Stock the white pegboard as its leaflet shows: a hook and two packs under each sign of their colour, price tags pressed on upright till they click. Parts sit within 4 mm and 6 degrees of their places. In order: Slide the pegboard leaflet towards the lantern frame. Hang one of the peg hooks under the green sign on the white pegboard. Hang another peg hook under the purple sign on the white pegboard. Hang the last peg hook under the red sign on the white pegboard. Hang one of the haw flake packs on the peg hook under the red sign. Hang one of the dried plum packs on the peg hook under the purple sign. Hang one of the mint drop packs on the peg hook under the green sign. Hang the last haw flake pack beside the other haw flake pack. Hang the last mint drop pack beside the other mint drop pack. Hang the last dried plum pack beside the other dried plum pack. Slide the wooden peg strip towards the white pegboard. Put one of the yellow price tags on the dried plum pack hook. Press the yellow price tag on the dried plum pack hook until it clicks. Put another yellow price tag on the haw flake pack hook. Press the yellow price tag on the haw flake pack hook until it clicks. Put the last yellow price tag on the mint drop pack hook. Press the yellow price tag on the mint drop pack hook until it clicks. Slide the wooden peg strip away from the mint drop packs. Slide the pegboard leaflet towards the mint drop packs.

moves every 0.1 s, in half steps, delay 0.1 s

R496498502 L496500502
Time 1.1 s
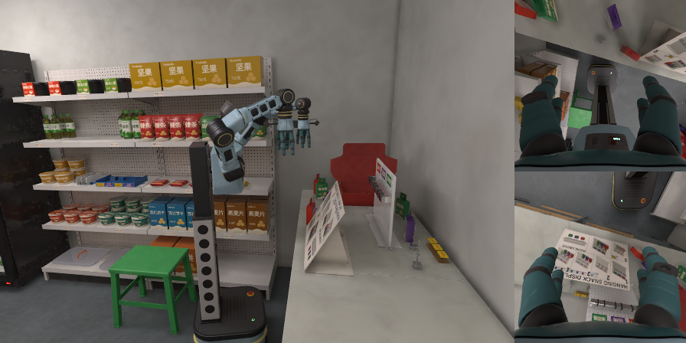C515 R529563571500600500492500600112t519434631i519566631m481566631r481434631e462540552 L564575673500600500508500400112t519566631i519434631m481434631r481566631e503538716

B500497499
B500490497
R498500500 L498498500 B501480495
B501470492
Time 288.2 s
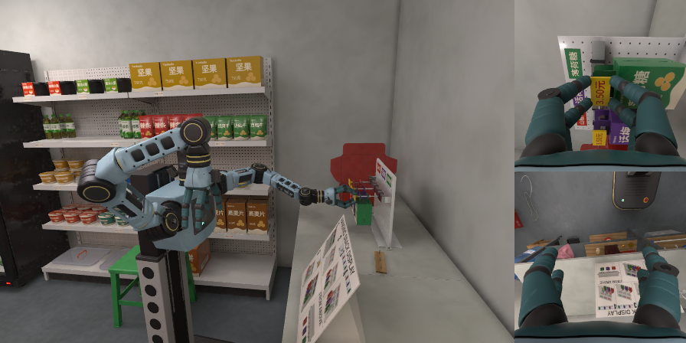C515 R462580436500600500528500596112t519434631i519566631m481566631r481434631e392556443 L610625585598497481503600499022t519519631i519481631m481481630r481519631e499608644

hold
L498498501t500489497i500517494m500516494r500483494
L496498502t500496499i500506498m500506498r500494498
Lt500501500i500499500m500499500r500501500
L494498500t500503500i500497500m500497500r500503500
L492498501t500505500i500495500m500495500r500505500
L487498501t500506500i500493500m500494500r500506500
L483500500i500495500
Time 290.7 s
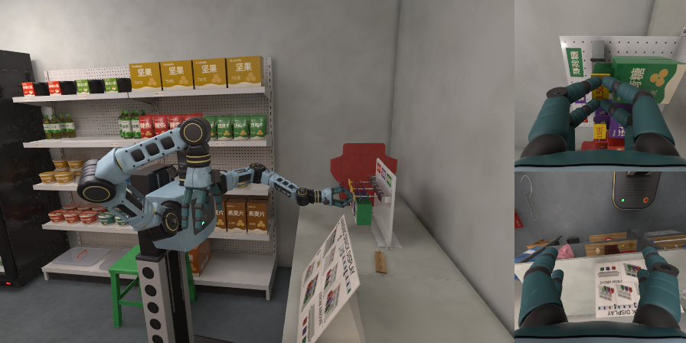C515 R462580436500600500528500596112t519434631i519566631m481566631r481434631e392556443 L606625586598497482503600500000t519509629i519494628m481492628r481507628e497608646

L512498497
L516498498i500498501
L523498497t500502501m500497501r500503501
L524498497
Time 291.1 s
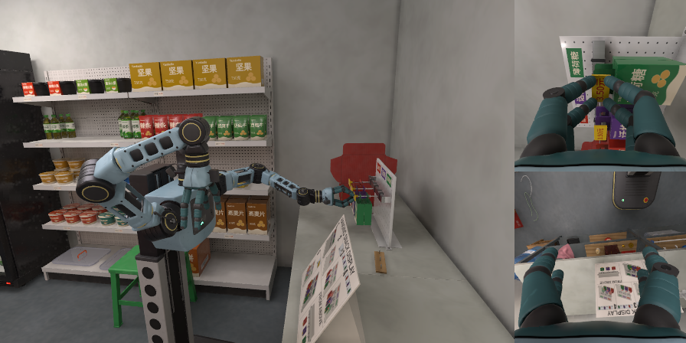C515 R461580436500600500528500596112t519434631i519566631m481566631r481434631e393556443 L607625586598497482503600500010t519512630i519487631m481488630r481512630e498608645

L524500497t499503501m500496501r500504501
L524502497
Lt499504502m500496502r500505502
L519504499
L513504499t499505503m500495503r500506503
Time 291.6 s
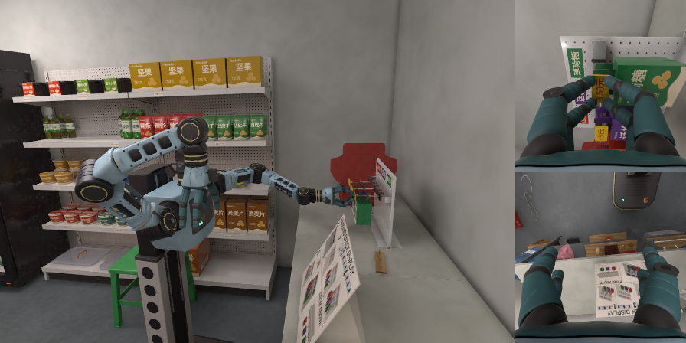C515 R460579436500600500528500596112t519434631i519566631m481566631r481434631e393556443 L607624586598497482503600500010t519512630i519486631m481488630r481512630e498608644

L509504501
L504504500r500506502
L503502501m500493503
L500502500
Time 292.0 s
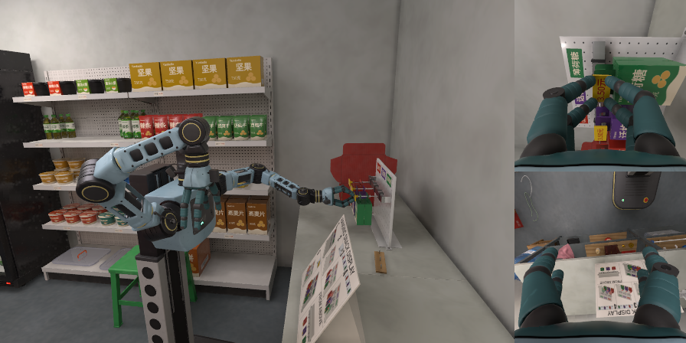C515 R461580436500600500528500596112t519434631i519566631m481566631r481434631e393556443 L607625585598497482503600499012t518514631i519486631m481487631r481514631e498608645

L496500502t500504501m500499500r500504501
L494500502m500502499r500499500
Lm500503498r500497499
L494500502t501500500
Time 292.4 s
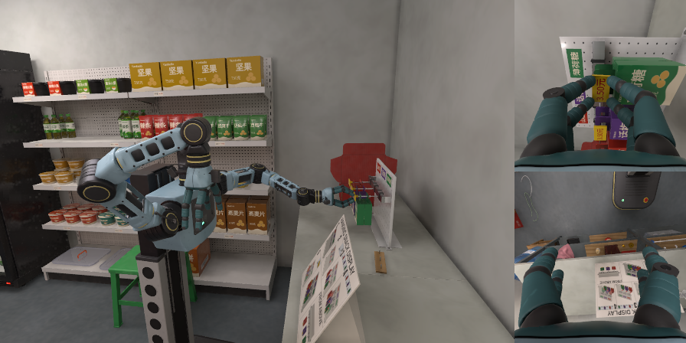C515 R462580436500600500528500596112t519434631i519566631m481566631r481434631e393556443 L607625585598497482503600500015t518517632i519486631m481484632r481517632e497608645

Lt500497499
hold
Lr500499500
hold
